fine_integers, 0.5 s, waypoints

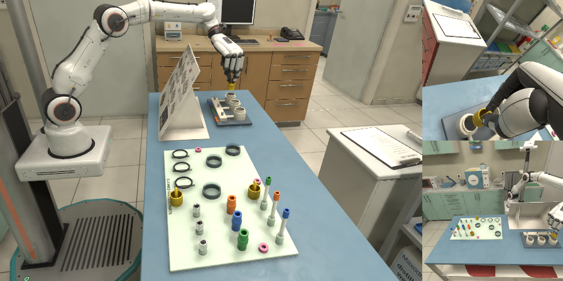R 737 197 138, 3 -4 -100, 65 -76 5, 0, tips 22 55 177, 23 79 178, 9 64 89, -14 61 79, -31 59 73. Base. Camera 439 -991 541, 15 84 -52, 99 -16 4
73735,19656,13778,29006,10723,181,0,2233,5505,17654,2347,7915,17792,934,6398,8894,-1416,6123,7920,-3107,5903,7258,0,0,0

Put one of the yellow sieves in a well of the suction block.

73994,20427,11784,28927,10685,195,0,2351,6508,17349,2475,7022,17466,930,6409,8898,-1439,6172,7870,-3035,5857,7324,-2,2,0
